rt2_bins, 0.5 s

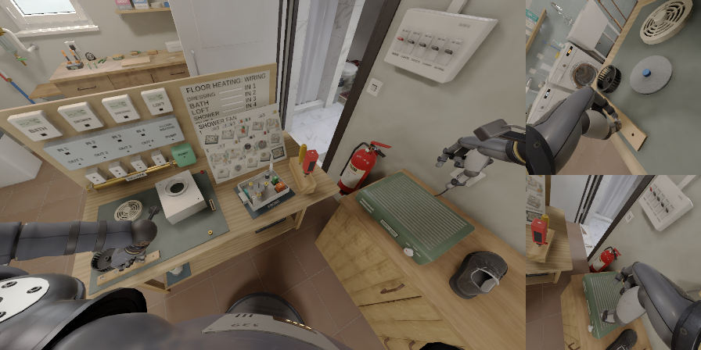R 469 -400 388, 0 0 -100, 99 -14 0, 37, tips 15 11 124, 15 82 126, 6 44 74, -10 40 66, -22 39 60. L 234 476 35, -17 -3 -98, 19 -98 0, 0, tips 15 -37 125, 16 -58 126, 6 -43 72, -10 -41 63, -21 -39 57. Base. Head 8 50. Camera 126 11 717, 64 9 -77, 14 -99 0

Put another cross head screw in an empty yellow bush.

0 128 128 128 128 128 128 158 128 128 128 128 128 128 128 128 128 128 128 128 128 128 128 128 128 137 128 128 128 255 128 128 128 128 128 128 128 128 128 128 128 128 128 128 128 128 128 128 128 128
